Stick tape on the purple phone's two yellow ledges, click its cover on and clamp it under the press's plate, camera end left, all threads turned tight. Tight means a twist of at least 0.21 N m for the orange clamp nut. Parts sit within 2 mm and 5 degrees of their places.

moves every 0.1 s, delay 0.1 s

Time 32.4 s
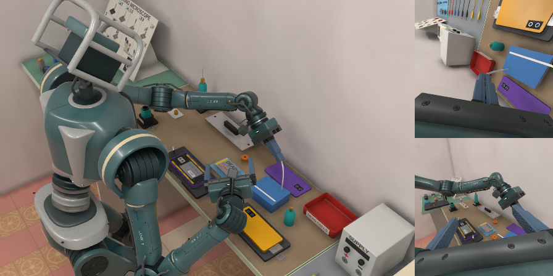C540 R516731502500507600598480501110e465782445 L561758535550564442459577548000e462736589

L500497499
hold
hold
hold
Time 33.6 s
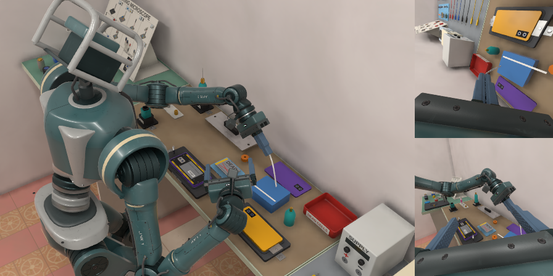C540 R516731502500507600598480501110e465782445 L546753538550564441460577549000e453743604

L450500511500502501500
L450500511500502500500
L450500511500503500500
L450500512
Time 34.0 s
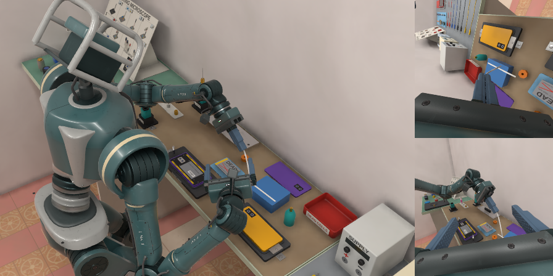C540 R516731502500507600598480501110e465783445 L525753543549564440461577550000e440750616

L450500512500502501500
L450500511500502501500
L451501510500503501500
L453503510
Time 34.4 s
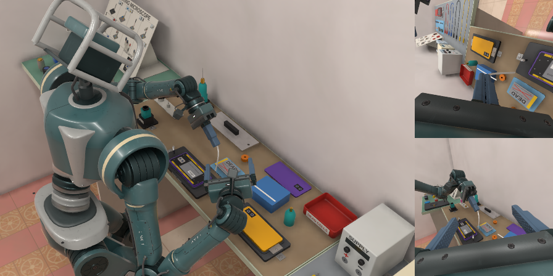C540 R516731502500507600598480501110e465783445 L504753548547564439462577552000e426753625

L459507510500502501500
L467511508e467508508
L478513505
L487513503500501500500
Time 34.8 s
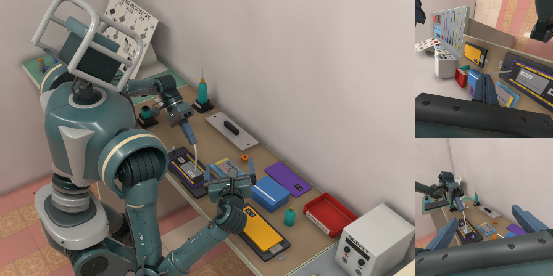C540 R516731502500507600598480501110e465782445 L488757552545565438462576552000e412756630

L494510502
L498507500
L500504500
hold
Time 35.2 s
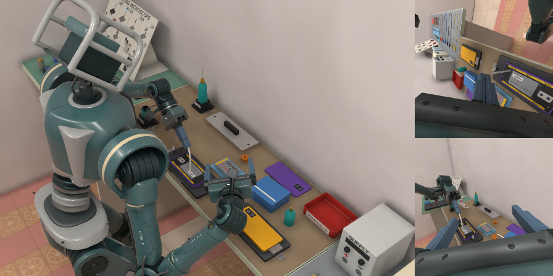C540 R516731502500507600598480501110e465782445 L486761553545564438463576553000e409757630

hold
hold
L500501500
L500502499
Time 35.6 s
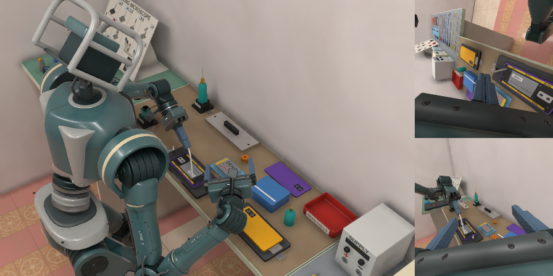C540 R516731502500507600598480501110e465782445 L486761553544565438463576553000e409757630

L500504498
L500505498499501500500
L500505499
L500505499
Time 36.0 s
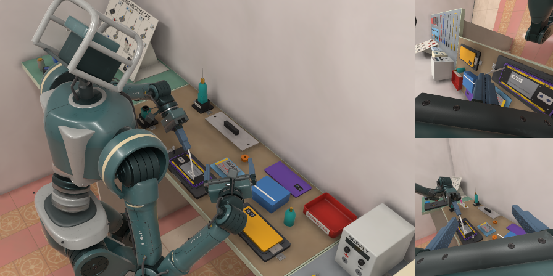C540 R516731502500507600598480501110e465782445 L486762552544564437463577552000e408758629

L500504499
L500503499
L500502500
L500502500
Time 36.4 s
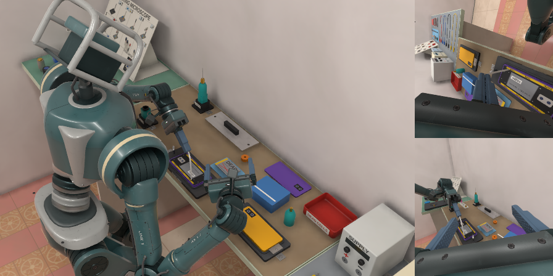C540 R516731502500507600598480501110e465782445 L486764552544564437463577552000e407759629

L500502501
L500503501
L500503501
L499503501
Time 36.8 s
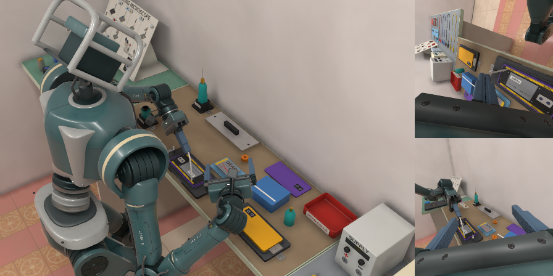C540 R516731502500507600598480501110e465782445 L486765552544564437463577552000e407759629

L498502502
L498502502
hold
hold
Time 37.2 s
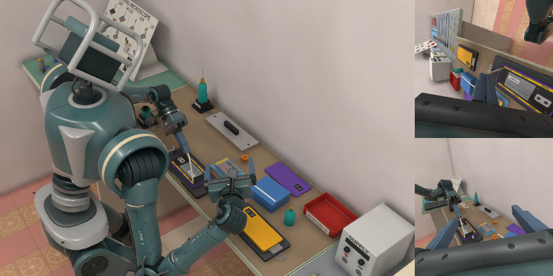C540 R516731502500507600598480501110e465782445 L485766553544564437463577552000e405759629

hold
L499501502
L497503504
L495505506
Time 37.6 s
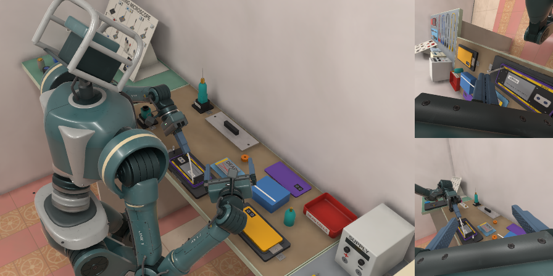C540 R516731502500507600598480501110e465782445 L485766553544564437463577552000e404759630

L493507508
L491511512
L490514515
L489517516
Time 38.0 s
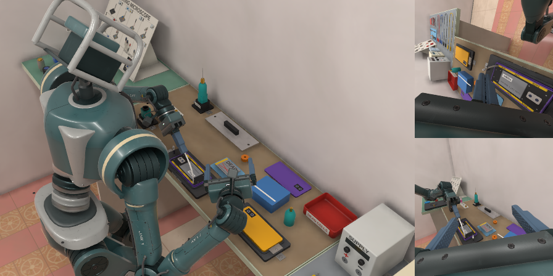C540 R516731502500507600598480501110e465782445 L482770557544564437463577552000e396758631

L488520516
L488521516
L489521515
L491521513
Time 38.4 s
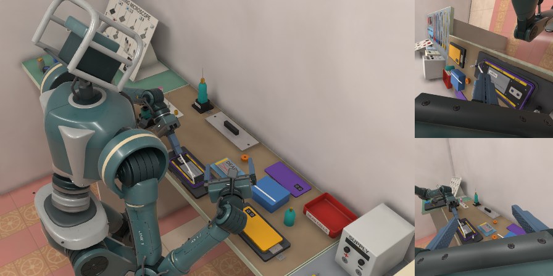C540 R516731502500507600598480501110e465782445 L477778564544564437463577552000e385757633

L493521510
L495519507
L496516506
L496513505
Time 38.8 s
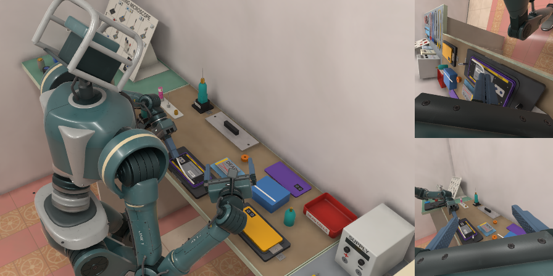C540 R516731502500507600598480501110e465782445 L474787568544564437463577552000e380757632

L497512504
L498507502
hold
L500500500
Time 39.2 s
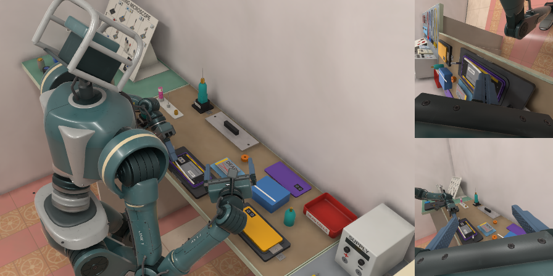C540 R516731502500507600598480501110e465782445 L473791570544564437463577552000e379757632

hold
hold
L499500501
L499500502
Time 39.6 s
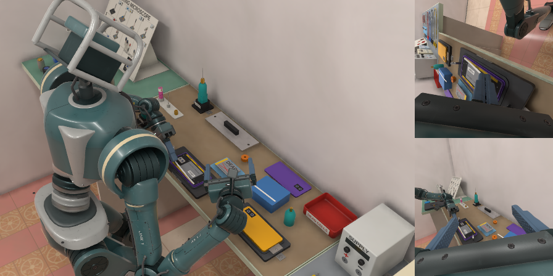C540 R516731502500507600598480501110e465782445 L473791570544564437463577552000e378757632

L499500502
hold
hold
hold
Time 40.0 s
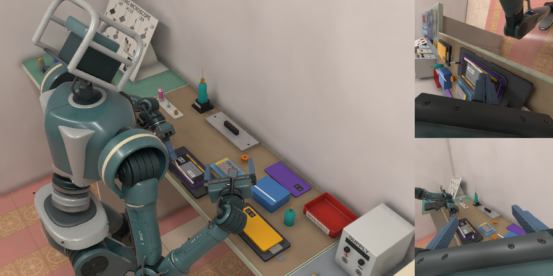C540 R516731502500507600598480501110e465782445 L473791570544564437463577553000e378756632

hold
L499500499
hold
hold
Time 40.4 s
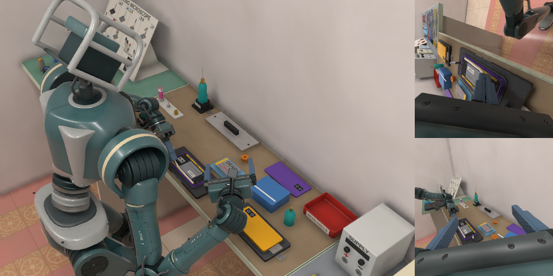C540 R516731502500507600598480501110e465782445 L472791570544564437463577552000e378756632

hold
hold
L500500500500500500514
hold
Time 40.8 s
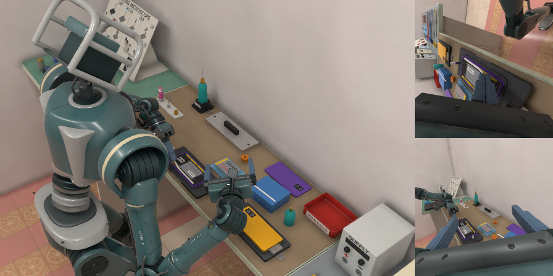C540 R516731502500507600598480501110e465782445 L472791570544564437463577552000e378756632

hold
hold
hold
hold
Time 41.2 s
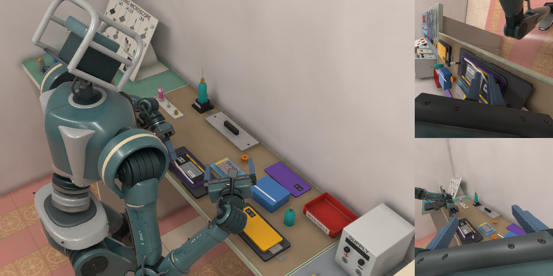C540 R516731502500507600598480501110e465782445 L472791570544564437463577552014e378756632

L498497502
L496493506
L494491509
L493491510
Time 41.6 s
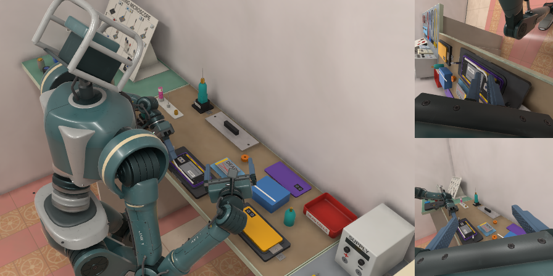C540 R516731502500507600598480501110e465782445 L471789572544564437463577552014e376754633

L495493508
hold
L500499500
hold
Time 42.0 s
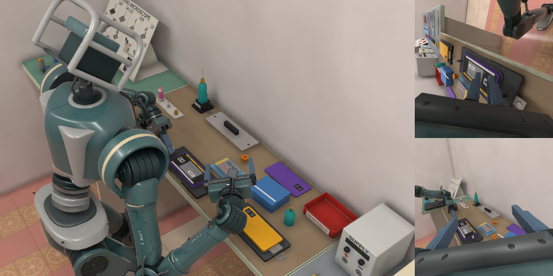C540 R516731502500507600598480501110e465782445 L469787574544564437463577552014e374752634

hold
L507493497501500500500
L516488494501499501505
L530490488501499501500
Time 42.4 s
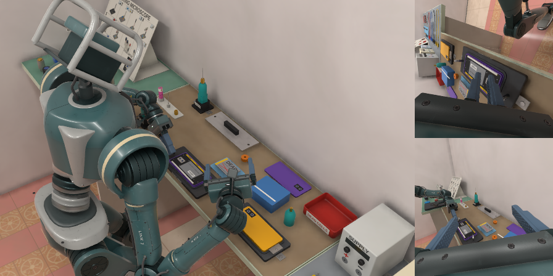C540 R516731502500507600598480501110e465782445 L473784573544565438463576553016e378753634

L543496483501498501507
L551499480502497501500
L554500479502497501504
L555500479502497501500
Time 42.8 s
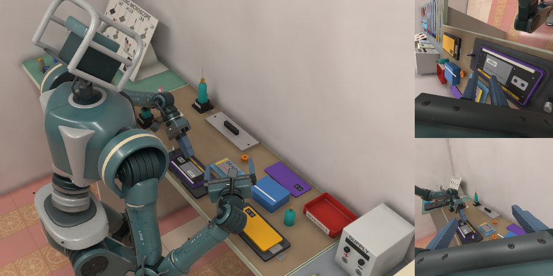C540 R516731502500507600598480501110e465782445 L493783565545567441460574553027e401761629

L555500479502497501504
L555501479502498501500
L555501479502498501503
L551501480502497501500
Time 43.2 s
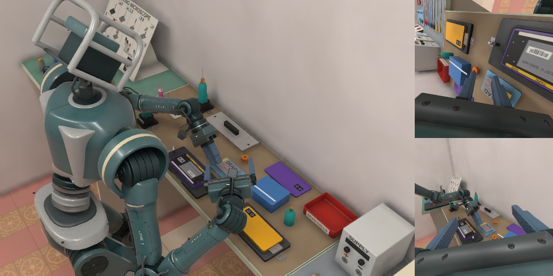C540 R516731502500507600598480501110e465782445 L516783555545569444457572554034e425761619

L545502482502497501500
L534505488
L522507493
L510506497500499500500
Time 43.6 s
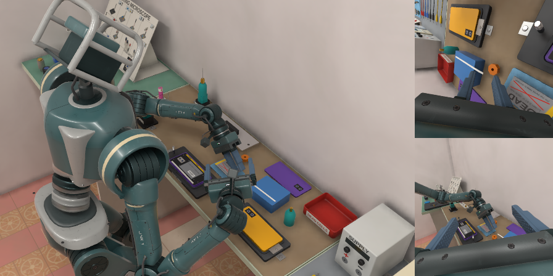C540 R516731502500507600598480501110e465782445 L531785549546571446454571554034e438758610

hold
hold
L500500501
L501501500
L504505497500499499500
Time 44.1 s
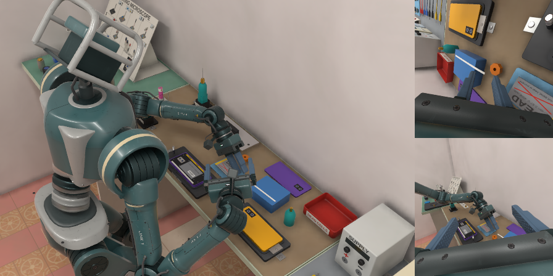C540 R516731502500507600598480501110e465782445 L532786549546571446454571554034e439759609

L508509494
L509509492
L509506491
L508503491
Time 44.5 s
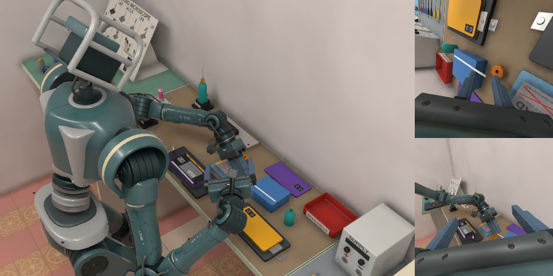C540 R516731502500507600598480501110e465782445 L535789546547571447454571553034e441759605

L507502492
L505501495
hold
L500500500
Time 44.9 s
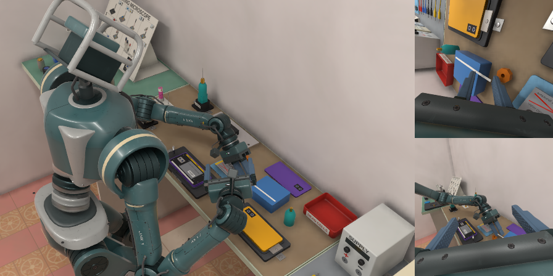C540 R516731502500507600598480501110e465782445 L538789544547571447454571553034e443758603

L500500501500500500466
hold
L500500500
hold
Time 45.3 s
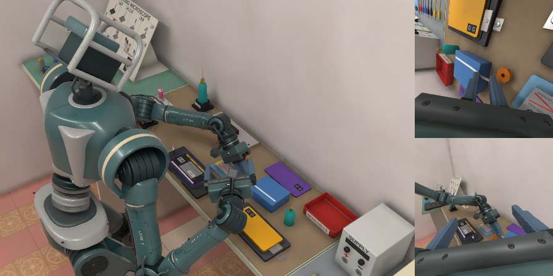C540 R516731502500507600598480501110e465782445 L538789544547571447454571554012e443758603

hold
hold
hold
hold
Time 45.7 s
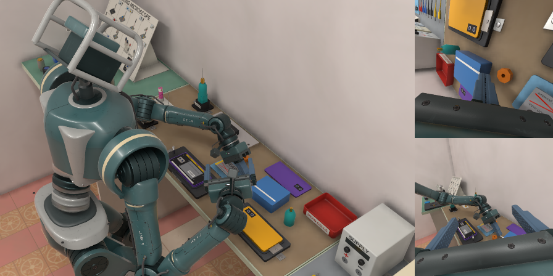C540 R516731502500507600598480501110e465782445 L538789544547571447454571553000e443758603

hold
hold
L500499500
L501496499
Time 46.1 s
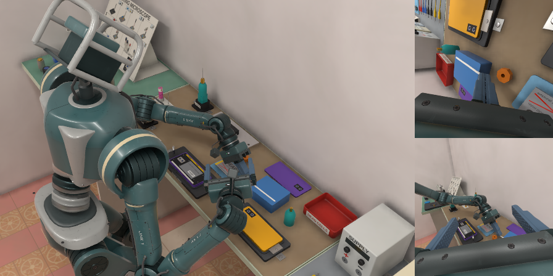C540 R516731502500507600598480501110e465782445 L538789544547571447454571553000e443758603

L502492498e501500498
L502488497
L503485496
L504482495
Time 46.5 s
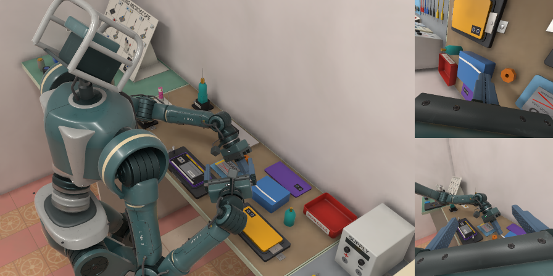C540 R516731502500507600598480501110e465782445 L538785543547571447454571554000e445757602

L505480494
L505478493
L506476493
L506475492
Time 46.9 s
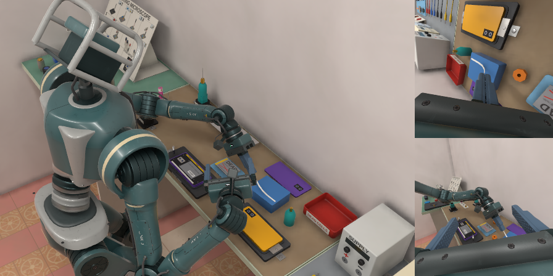C540 R516731502500507600598480501110e465782445 L541776540547571447454571554000e449753602

L507475491
L508477491
L510480489499500499500
L511484488
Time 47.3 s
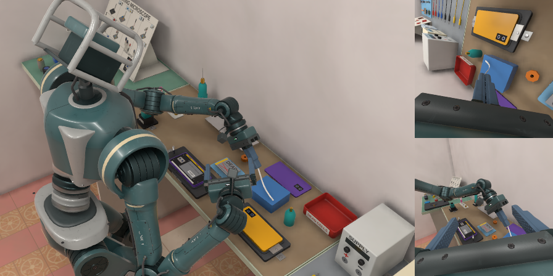C540 R516731502500507600598480501110e465782445 L544766536547570446454571553000e454747599

L512487487
L512490487
L511492487
L510493489
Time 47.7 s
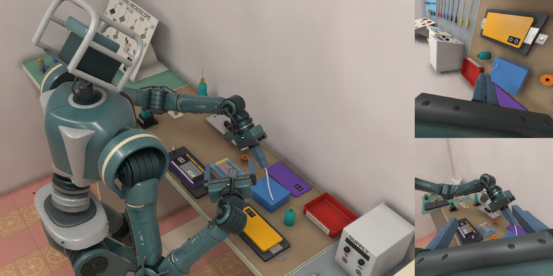C540 R516731502500507600598480501110e465782445 L549761530547570446455572553000e458742593

L508493491
L505492494
L503493496
L502493498
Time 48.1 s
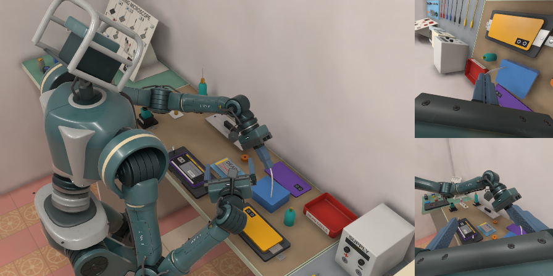C540 R516731502500507600598480501110e465782445 L551758527547570446455572553000e461739590

L501494499e502498497
Le501501497
L500499500
hold
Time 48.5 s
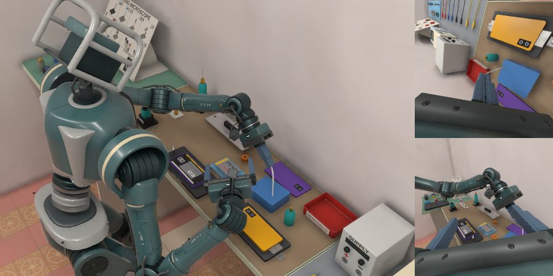C540 R516731502500507600598480501110e465782445 L552756527547570446455572553000e461739589

hold
hold
L499499501
L496498503
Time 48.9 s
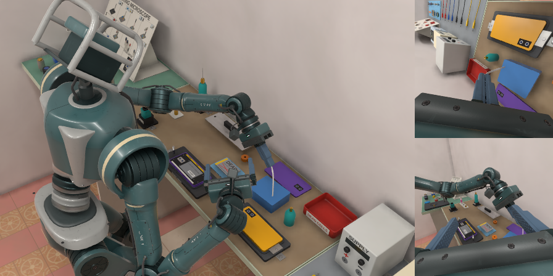C540 R516731502500507600598480501110e465782445 L551756527547570446455572553000e461739589

L490496507500501500500
L484495510
L476495515499501500500
L469496520499502500500
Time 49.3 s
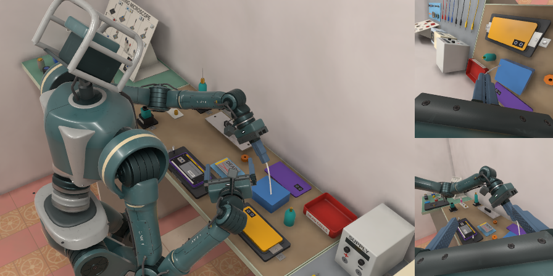C540 R516731502500507600598480501110e465782445 L545754531547569445455572553000e458741596

L464498524498502499500
L461499525498502499500e472519531
L459500526499502499500e469518530
L459500527499503499500e467515529
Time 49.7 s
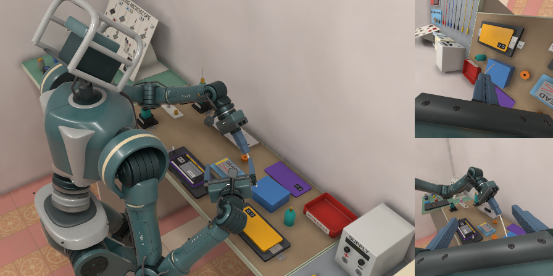C540 R516731502500507600598480501110e465782445 L529753542547567443458574553000e446749610

L458500527498503500500
L459500527498503500500
L460502526
L462504525499502499500
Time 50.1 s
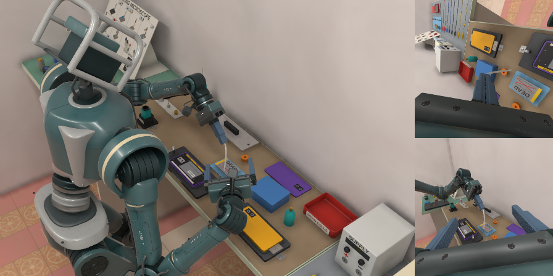C540 R516731502500507600598480501110e465782445 L511754553546566440461575553000e431753622

L467507521498502499500
L473510517499502500500
L482512512
L489513507500501500500
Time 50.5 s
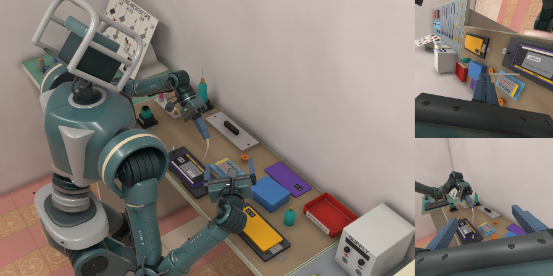C540 R516731502500507600598480501110e465782445 L500757561545565438462576553000e417756628

L495511503
L499507501
hold
L500501500
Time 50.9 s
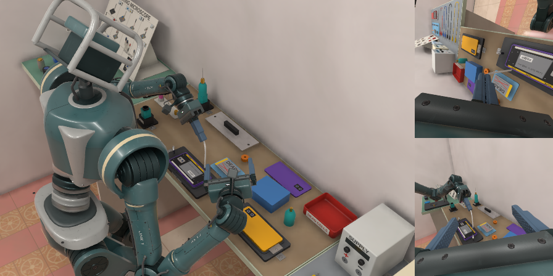C540 R516731502500507600598480501110e465782445 L499761562545565438463576553000e414757628

hold
hold
L500501500
L500502499499500500500
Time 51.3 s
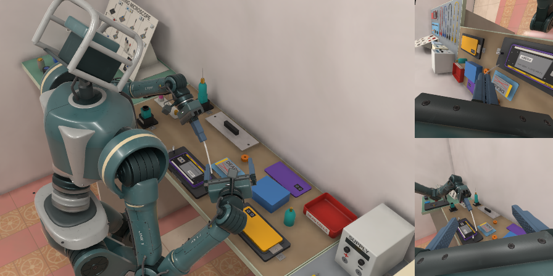C540 R516731502500507600598480501110e465782445 L499761562545565438463576553000e414757628

L499504498
L499506498
L499506499
L499505499e498505497
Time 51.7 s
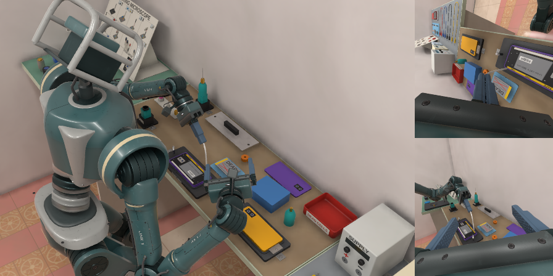C540 R516731502500507600598480501110e465782445 L498763561545564437463577552000e413758628

L499504499
L500503499
L500503500
L500503500
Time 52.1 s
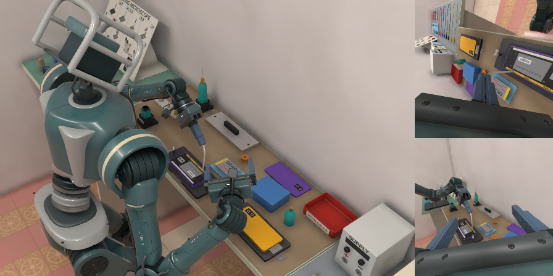C540 R516731502500507600598480501110e465782445 L498764561545564437463577552000e412760627

L499503501
L499503502
L499503502
L499502502
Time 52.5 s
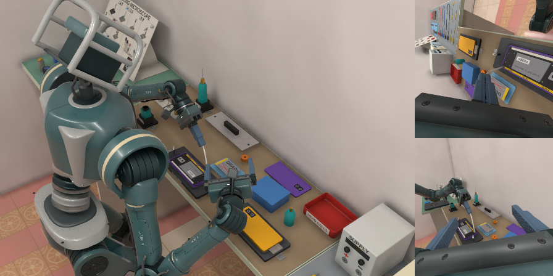C540 R516731502500507600598480501110e465782445 L498766562545564437463577552000e411760627

hold
L499500501
hold
hold
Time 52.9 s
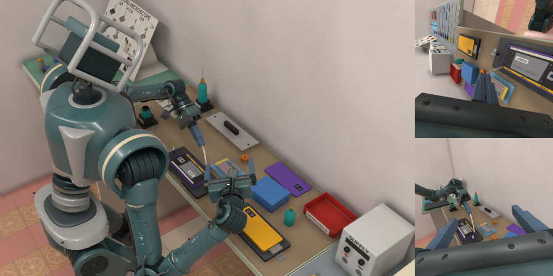C540 R516731502500507600598480501110e465782445 L497766562545564438463577552000e411760627

L500502502
L499504504
L496505507
L494507509
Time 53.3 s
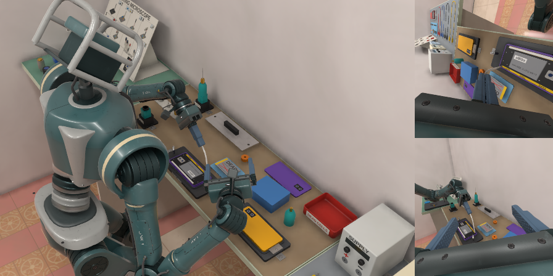C540 R516731502500507600598480501110e465782445 L497767564545564438463577552000e409760628

L491511512
L490514515
L489517516
L488520516500500501500
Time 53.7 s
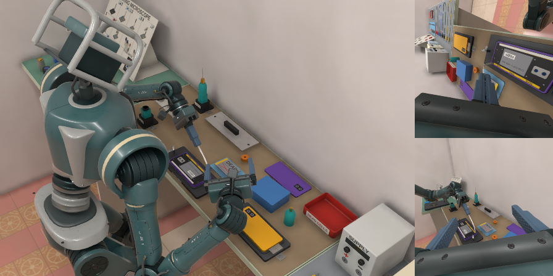C540 R516731502500507600598480501110e465782445 L493773570545564438463577552000e401761629

L488522516
L490521515
L491521513
L493521510
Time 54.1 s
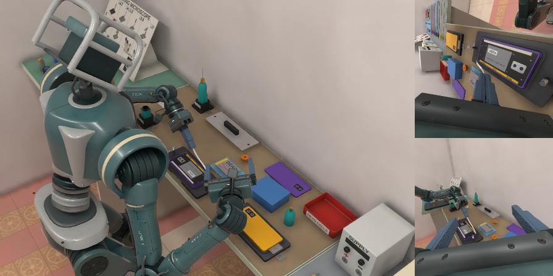C540 R516731502500507600598480501110e465782445 L488782576544564438462577552000e393761630

L494519508
L496516506
L496514505
L497512504
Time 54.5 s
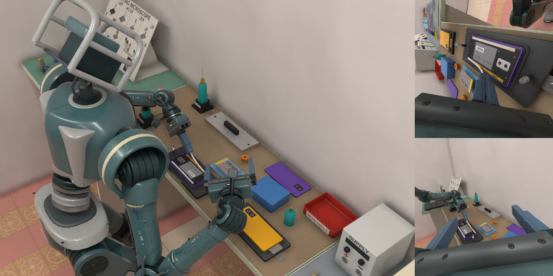C540 R516731502500507600598480501110e465782445 L486789579544564438462577552000e389762629

L498507502
hold
hold
hold
